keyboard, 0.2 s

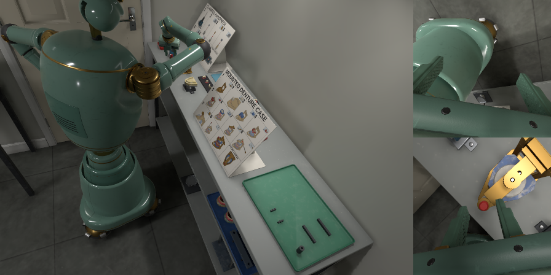R -122 773 1377, 6 94 34, 99 0 -15, 40. L -663 1094 1131, 19 96 -20, 24 15 96, 110. Base. Camera 1744, 8 72 68, 99 -11 0

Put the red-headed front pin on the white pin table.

R> a2 r23 s8 e1 l1
